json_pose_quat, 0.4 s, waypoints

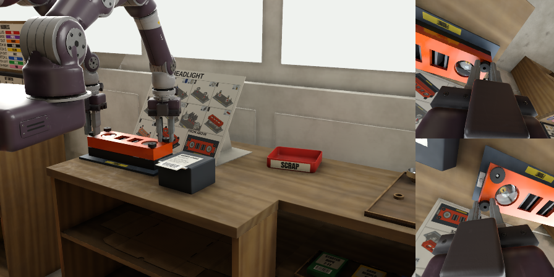R 522 -181 92, 0 0 -100, -33 94 0, 24. L 499 80 95, 0 0 -100, -7 100 0, 22. Base. Camera -673 -852 470, 88 39 -27, 40 -92 -1
{"right": {"position": [0.522, -0.181, 0.092], "rotation": [0.002, -0.167, 0.986, -0.001], "gripper": 0.024}, "left": {"position": [0.499, 0.080, 0.095], "rotation": [0.002, -0.033, 0.999, -0.001], "gripper": 0.022}, "base": [0.000, 0.000, 0.000]}

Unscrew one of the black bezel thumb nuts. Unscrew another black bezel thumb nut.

{"right": {"position": [0.522, -0.182, 0.093], "rotation": [-0.002, -0.590, 0.807, -0.001], "gripper": 0.000}, "left": {"position": [0.499, 0.081, 0.094], "rotation": [0.004, -0.478, 0.878, -0.003], "gripper": 0.000}}
